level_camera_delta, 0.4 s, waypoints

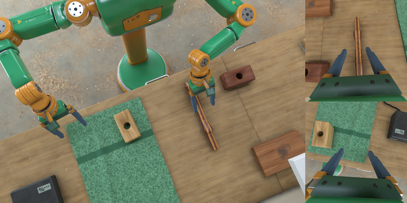R -288 811 30, 22 89 -39, -87 0 -48, 80. L 198 867 121, 24 81 -54, -92 0 -40, 62. Camera 958, 0 99 16, 100 0 0

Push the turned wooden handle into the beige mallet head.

R500500500501501501501 L499503502500500500500
